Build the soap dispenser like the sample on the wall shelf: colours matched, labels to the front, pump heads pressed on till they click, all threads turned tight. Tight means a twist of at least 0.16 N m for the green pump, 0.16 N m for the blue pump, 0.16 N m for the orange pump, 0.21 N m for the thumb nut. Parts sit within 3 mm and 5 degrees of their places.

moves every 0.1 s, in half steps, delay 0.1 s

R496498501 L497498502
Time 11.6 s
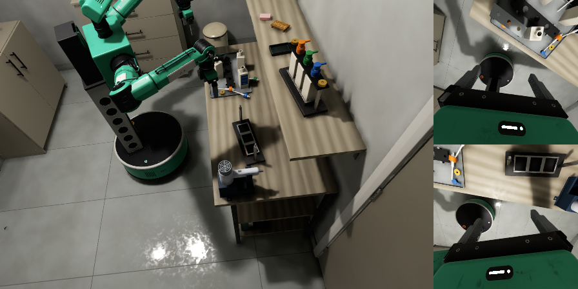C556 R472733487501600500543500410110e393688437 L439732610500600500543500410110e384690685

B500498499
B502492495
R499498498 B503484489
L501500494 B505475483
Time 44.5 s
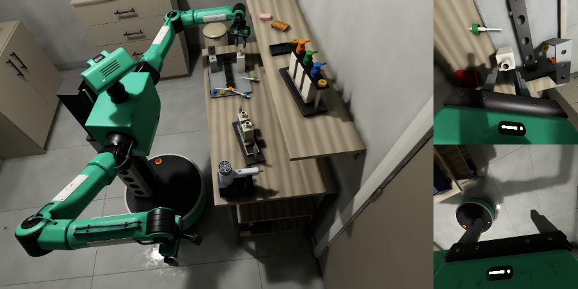C556 R447733307500600499489499401110e355688307 L511768608500600500409500542038e419721613

L498498497500498500500
hold
hold
hold
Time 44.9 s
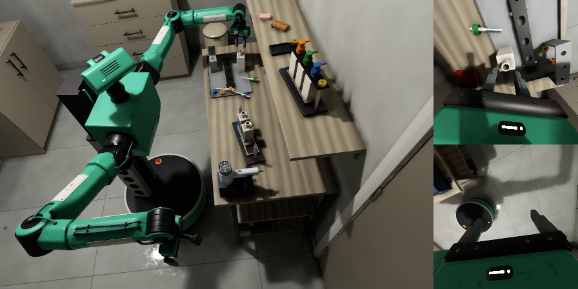C556 R447733307500600499489499401110e355688307 L511768608500600500409500541038e419721613

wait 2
L496516498
L495534496500498500500
L496540498
L499538498
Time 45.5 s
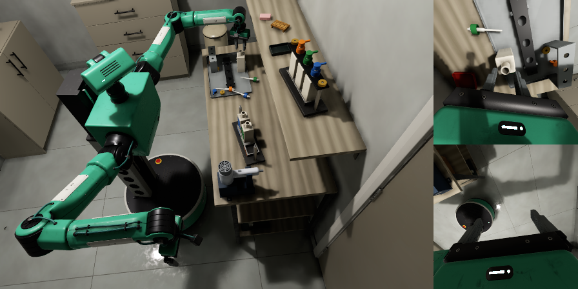C556 R447733307500600499489499401110e355688307 L511773608500600500409500541038e418722614

L499532498
L497526500
L496516501
L497508500
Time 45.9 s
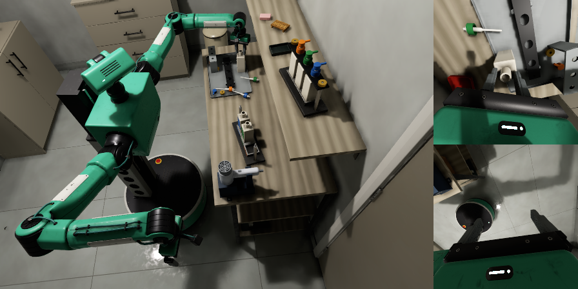C556 R447733307500600499489499401110e355688307 L511780607500600500409500541038e418724614

L498504501
hold
L497498500
L497498500500500500494
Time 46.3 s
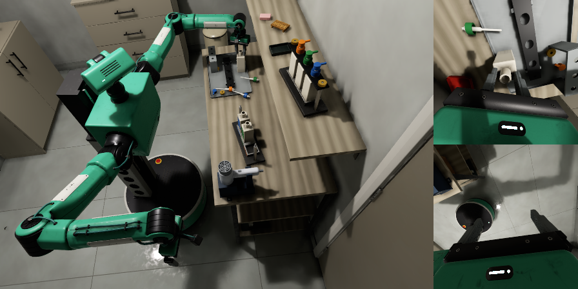C556 R447733307500600499489499401110e355688307 L511781608500600500409500541038e418724614

hold
L499498498500500500494
hold
L497498500500500500494
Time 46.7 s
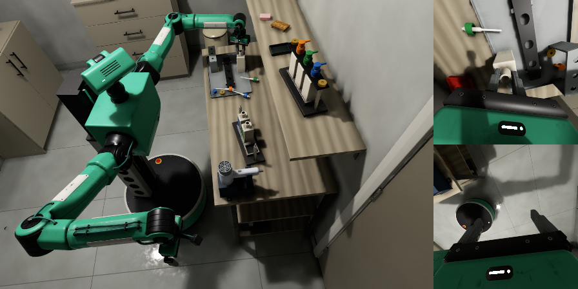C556 R447733307500600499489499401110e355688307 L511781607500600500409500541026e418724614

L498498501
L498498501500500500494
hold
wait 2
L497484500
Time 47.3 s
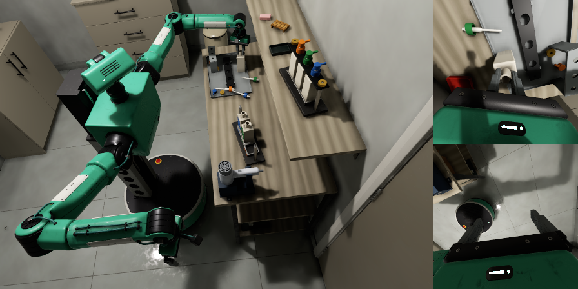C556 R447733307500600499489500401110e355688307 L511781607500600500409500541023e418724614

L498468497
L497450478
L492438454500502500500
L489438425500506500500
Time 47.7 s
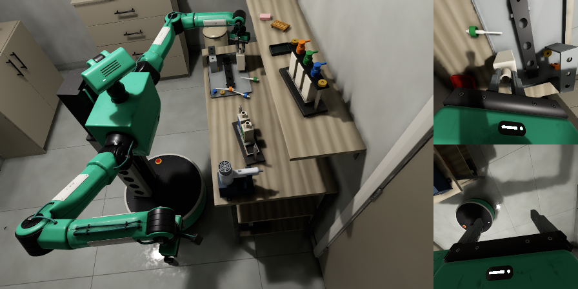C556 R448733307500600499489499401110e355688307 L511775606500600500409500541023e418723614

L487444404500508500500
L485448398500508500500e514474492
L485448398498506501500
L484448397498506501500
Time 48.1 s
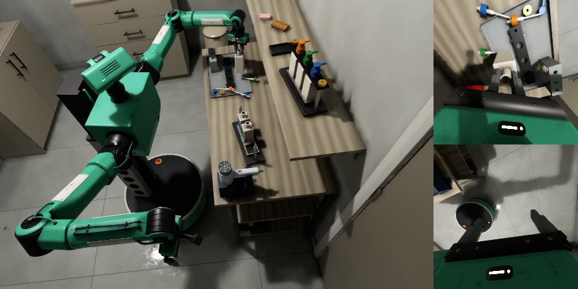C556 R447733307500600499489499401110e355688306 L508762584500600500411500546023e420720613

L484450397500508500500
L487450397500508500500
L487448397500508500500
L485450398500510500500e539458473
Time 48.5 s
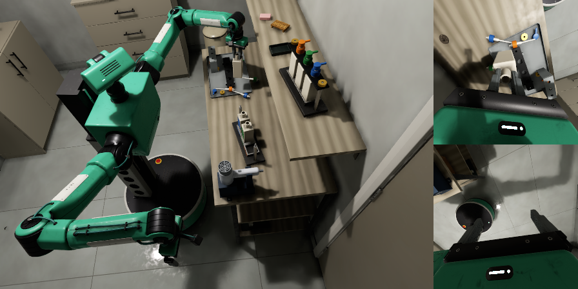C556 R447733307500600499489499401110e355688306 L505753565499600500413499550023e426714610

L486452400498514501500e542456469
L490456402498522501500e544456465
L495462409499534498500e544460462
L497468412499548498500
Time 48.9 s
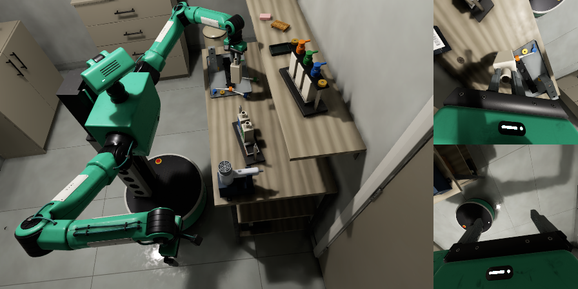C556 R447733307500600499489499401110e355688306 L503742540499600500422499562023e435705603

L500474417500560500500
L504480422500574500500
L506486425499584498500e545480456
L509488425497594500500e547486455
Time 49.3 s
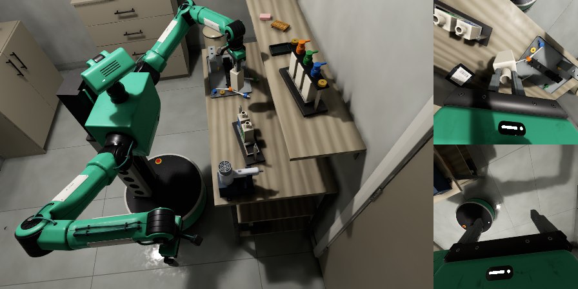C556 R447733307500600499489499401110e354688306 L504738522499600500462499592023e445699594

L511490429497598500500e547490452
L512490430499598498500e546492451
L512490430499602498500e547496448
L511490432499600498500e545498446
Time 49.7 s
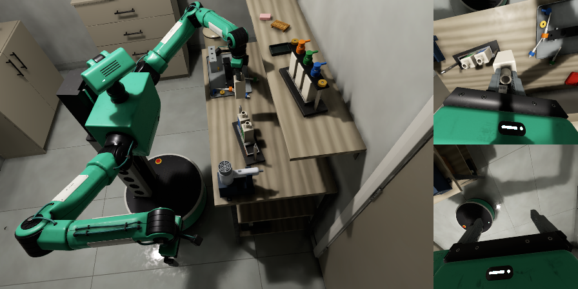C556 R447733307500600499489500401110e354688306 L507736505500600500535500594023e455696583

L511492432499598498500e544502447
L511490429499602498500e545502442
L511492432500600500500e541502440
L511492432500598500500e540504438
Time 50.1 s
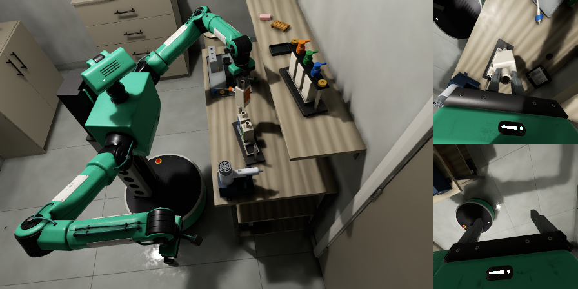C556 R447733307500600499489500401110e354688306 L510734489500600500590500543023e465696571

L511490432497598500500e537506438
L511490432497600500500e536506436
L511490432500600500500e534508433
L510490430500600500500e531508429
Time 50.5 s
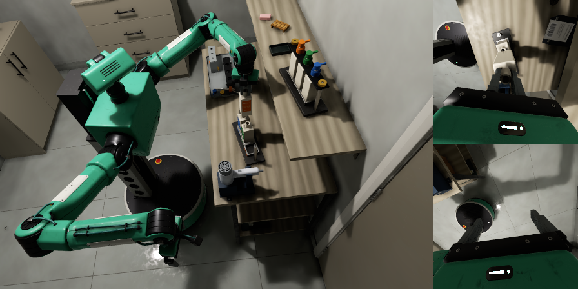C556 R447733307500600499489500401110e354688306 L513733473500600500595500469023e473697558

L510492430499600498500e528510429
L511492432499600498500e524508430
L510494434500600500500e522508426
L509504440500588500500e519516436
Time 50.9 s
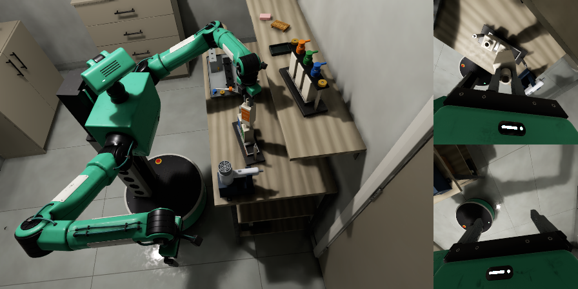C556 R447733307500600500489500401110e354688306 L515732457500600500547500412023e479699542

L508520448499576498500e517522447
L504540461500560500500e514526461
L502560474500542500500e513534476
L501580487500524500500e511542495
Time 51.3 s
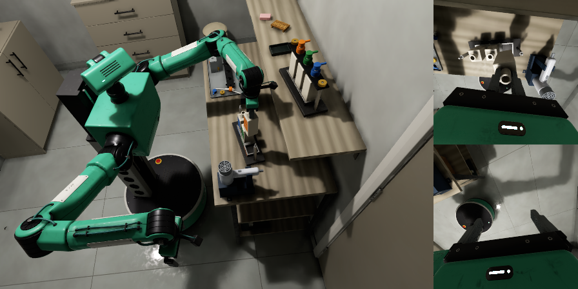C556 R447733307500600500489500401110e354688307 L517739446500600501496501400023e483703531

L500592497500510500500
L498590501500504500500
L497578502
L497556502
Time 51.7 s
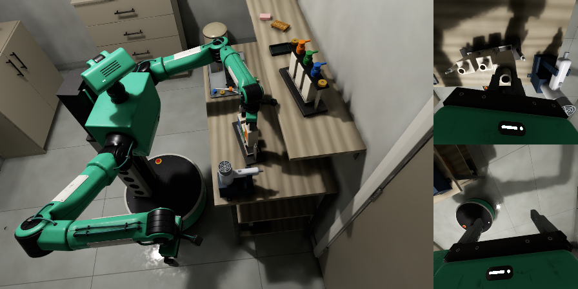C556 R447733307500600500489500401110e354688307 L518759445500600501488501401023e485713531

L497530502
L497510502
hold
hold
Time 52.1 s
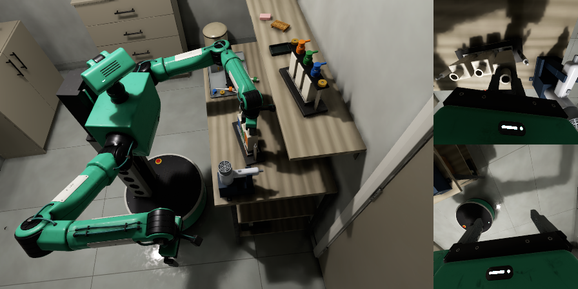C556 R447733307500600500489500401110e354688306 L518766445500600501488501401023e486717532

hold
hold
hold
L498496504
hold
L498496504
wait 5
L500506503
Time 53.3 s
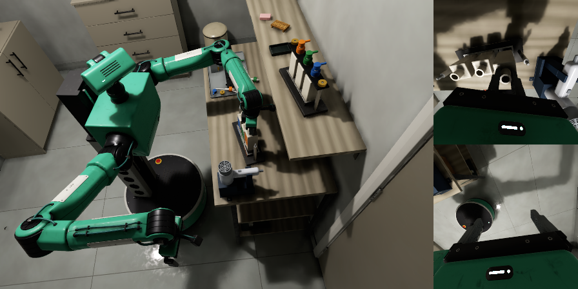C556 R447733307500600500489500401110e354688307 L518766445500600501488501401023e486717532

L500516503497498500500
L501522504
L501522504
L500522503
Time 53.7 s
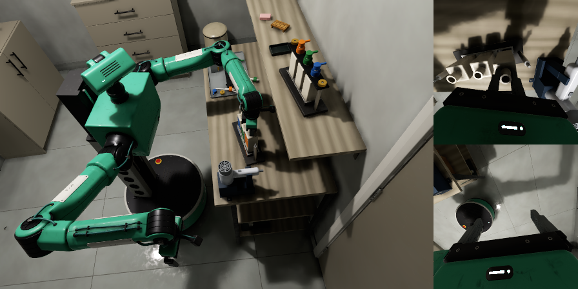C556 R447733307500600500489500401110e354688307 L518769446500600500489500401023e486719533

L497522502
L497522502
L497522502
L498512501
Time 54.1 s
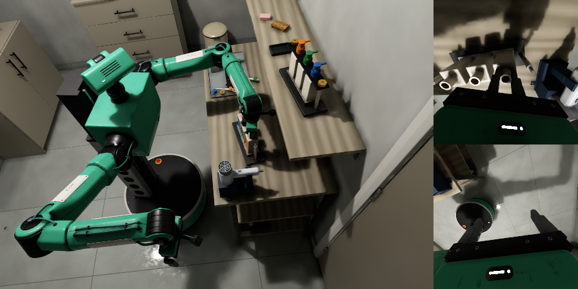C556 R447733307500600500489500401110e354688307 L518775446500600500489500401023e486722533

hold
L498498501500500500500
hold
L500500503500500500515
hold
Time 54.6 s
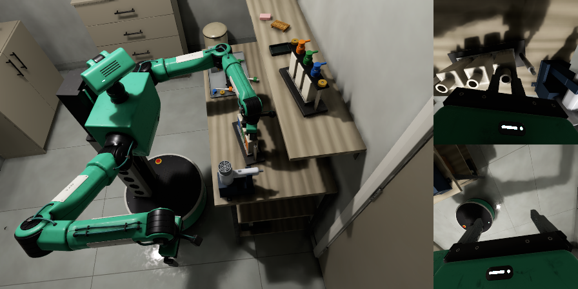C556 R447733307500600500489500401110e354688306 L518777446500600500489500401023e486723533

hold
hold
hold
hold
L497480502
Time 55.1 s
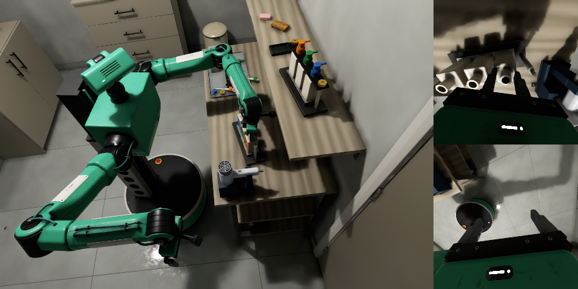C556 R447733307500600500489500401110e354688306 L518777446500600500489500401038e486723533

L497458502
L498432504500496500500
L496420512500488500503
L490442548500468500500
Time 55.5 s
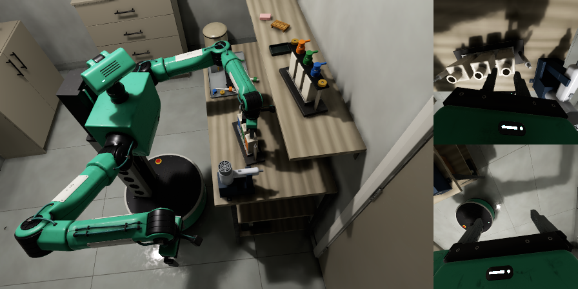C556 R447733307500600500489500401110e354688307 L518767446500600500491500400041e486719533

L483478587500448500503
L481500609498440501500e474496599
L478506615498438501504
L477506614500438500500
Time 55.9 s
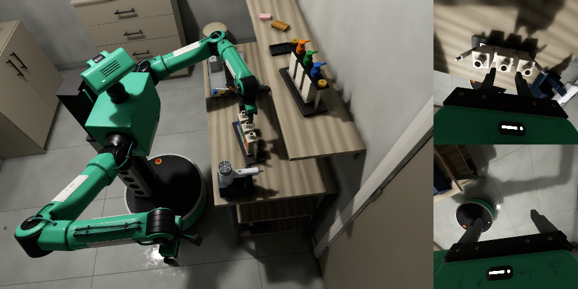C556 R447733307500600500489500401110e354688307 L515762465500600499530499404048e482715548

L477506611501438502503
L479508610501436502500
L480508614500436500503
L478506615500438500500
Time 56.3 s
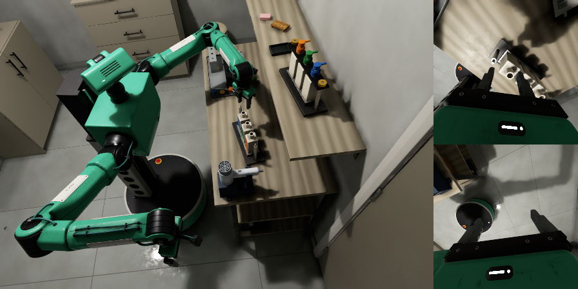C556 R447733307500600500489500401110e354688306 L510764489501600500571499429054e472717571

L478506615501438502500e433506583
L479508613501438502500e432504574
L481510609500444500504
L479514610500452500500
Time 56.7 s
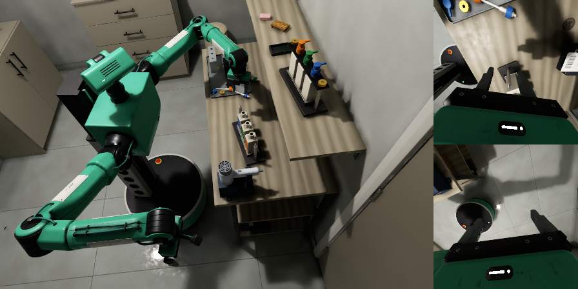C556 R447733307500600500489500401110e354688306 L506766514501600500595499469058e457719590

L479520610500458500500
L481524609501466502500
L479528607501476502500
L479532607500484500500
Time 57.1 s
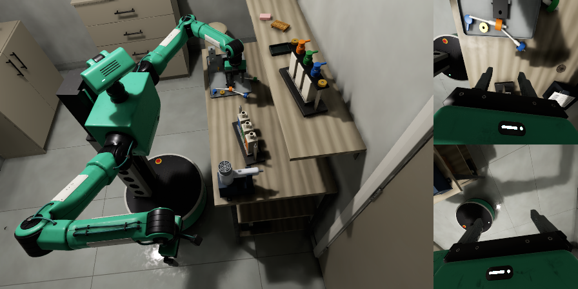C556 R447733307500600500489500401110e354688306 L502771539500600500600500499058e440724604

L479536607500490500500
L481540606500494500500
L481540606
L480540604500498500500
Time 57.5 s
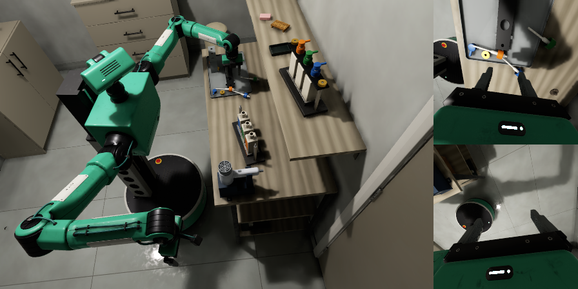C556 R447733307500600500489500401110e354688306 L498780562500600499600500506058e423729613

L482540603502496499500
L480540604
L480540601500498500500
L482536593500496500500
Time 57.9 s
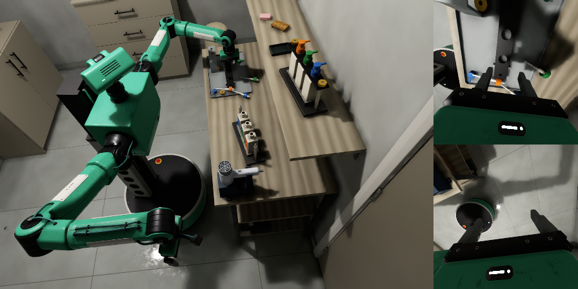C556 R447733307500600500489500401110e355688306 L494789585500600500600500508058e408731617

L485528576
L489520554
L493512532
L496504515
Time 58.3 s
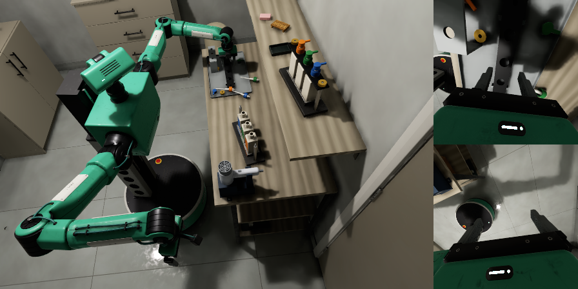C556 R447733307500600499489499401110e355688306 L491794599500600499600500509058e401732618

hold
hold
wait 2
L499498498
L499500496
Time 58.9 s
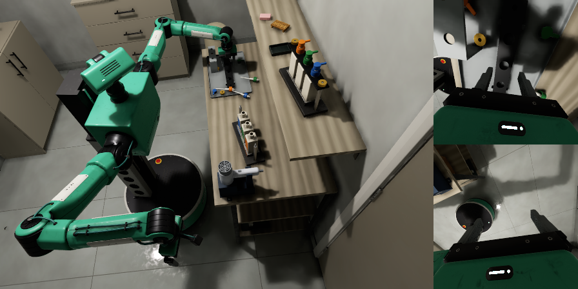C556 R447733307500600499489499401110e355688306 L491795601500600500600500509058e400732618

hold
hold
hold
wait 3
L494516499502500499500
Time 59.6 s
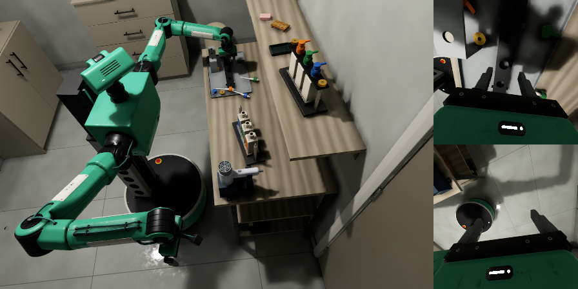C556 R447733307500600499489499401110e355688306 L491795601500600500600500509058e400732618

L490534500504500499500
L493540500
L496538501
L496534501
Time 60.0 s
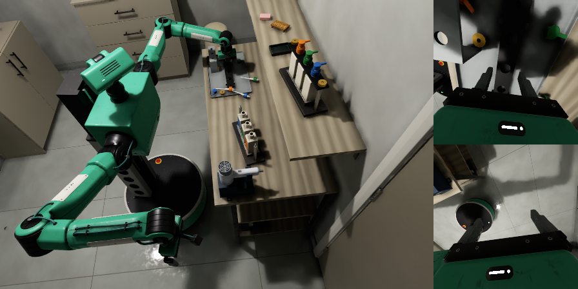C556 R447733307500600499489499401110e355688306 L490801601500600502600500509058e400732618

L498528501
L498518501
L497510500
hold
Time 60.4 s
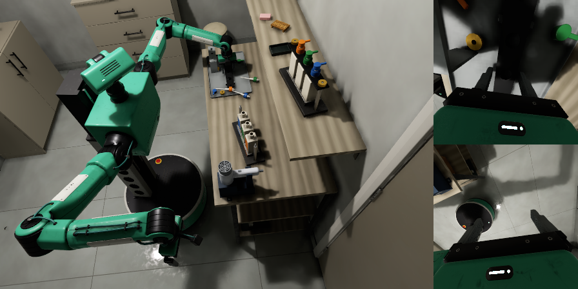C556 R447733307500600499489499401110e355688306 L490808601500600502600500509058e401732618

hold
L500498500501500502492
hold
L500498500500500500492
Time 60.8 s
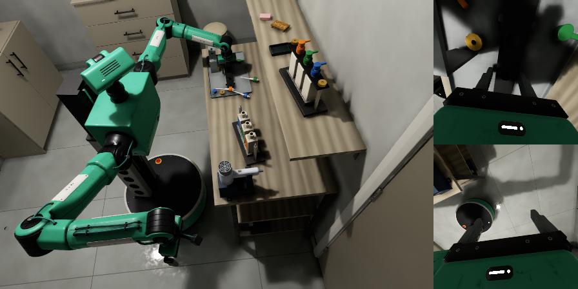C556 R447733307500600499489499401110e355688306 L490809601500600502600500509056e402732618

L497498500
L497498500500500500492
hold
hold
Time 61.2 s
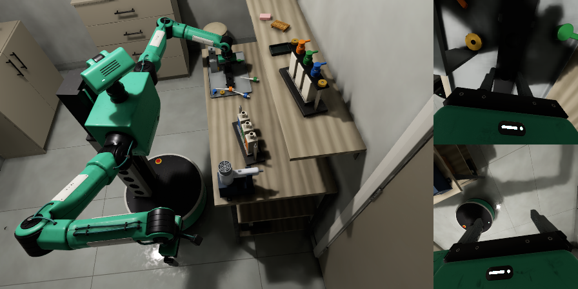C556 R447733307500600499489499401110e355688306 L490809601499600502600500509045e402732618

hold
L497484500
L499466496
L504442478
L512424458500498500500
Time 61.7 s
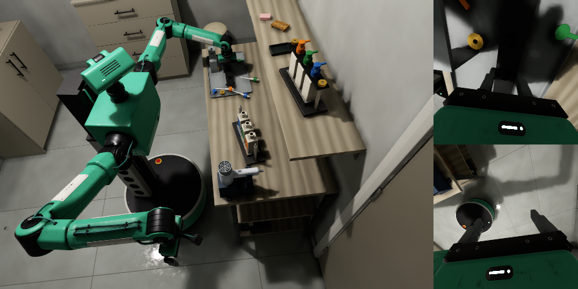C556 R447733307500600499489499401110e355688306 L490805600499600502600500509045e401732618

L516416440
L517414430500498500500
L518418424500498500500
L520422420499496498500
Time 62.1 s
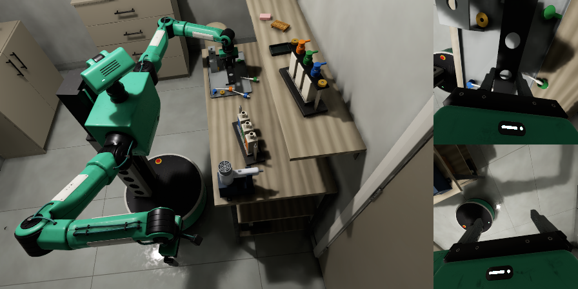C556 R447733307500600499489499401110e355688306 L493788588500600502599500511045e406732617

L522432416
L521442412498498501500
L524454408498496501500e573486476
L526464404500496500500e574482470
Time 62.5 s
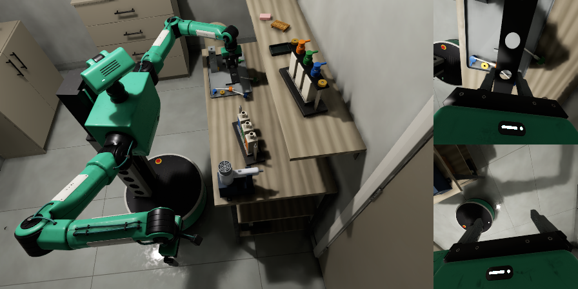C556 R447733307500600499489499401110e355688306 L497775572500600502599499513045e418730614

L527474396500496500500
L527482391
L528486393499498498500
L527488391499496498500
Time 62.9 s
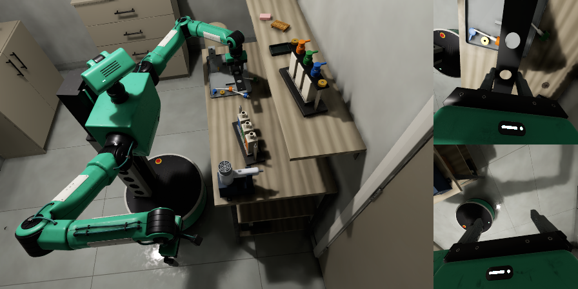C556 R447733307500600499489500401110e355689307 L504767547500600502599500516045e436727607

L527486391
L529486392500496500500
L529488392e579482428
L528488393497496500500
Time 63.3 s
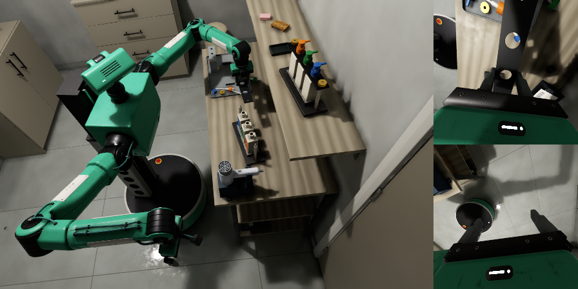C556 R447733307500600499489499401110e354689307 L511765523500600502598500519045e454725593

L526486394
L528488393499496498500
L529488392
L527486396499496498500
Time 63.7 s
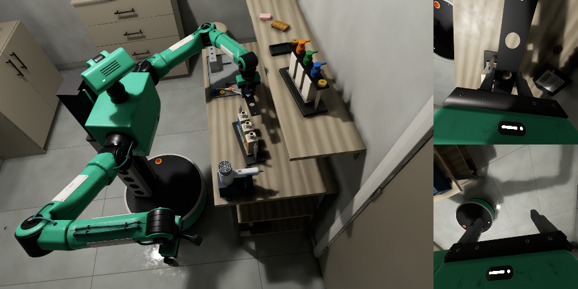C556 R447733307500600499489499401110e354688306 L518763498500600501598500521045e469722576

L524486405
L520490420499498498500
L514494446499498498500
L508494470
